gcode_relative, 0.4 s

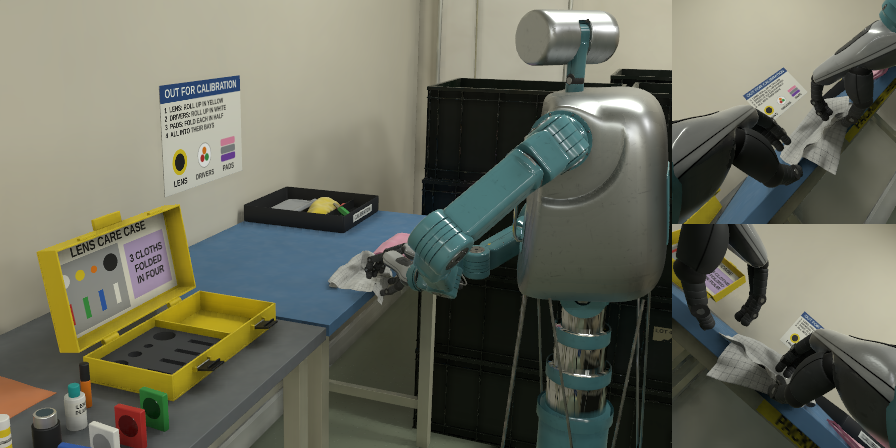R 476 -2 832, 76 13 -64, 63 11 77, 22, tips 15 29 124, 21 65 125, 4 67 125. L 460 109 847, 64 -29 -71, -65 29 -70, 34, tips 15 -22 124, 21 -72 125, 4 -72 125. Base. Camera -137 1763 1462, 38 -89 -26, -92 -40 1

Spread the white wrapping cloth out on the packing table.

T1 G91 G1 X-1.0 Y-0.4 Z-0.1 A0.0 B0.0 C0.0 S13.4
T1 M100 (thumb) -0.1 -0.5 1.4
T1 M100 (index) 0.0 -1.9 1.4
T1 M100 (middle) 0.0 -3.6 0.3
T2 G91 G1 X0.0 Y0.0 Z0.0 A0.0 B0.0 C0.0 S34.1
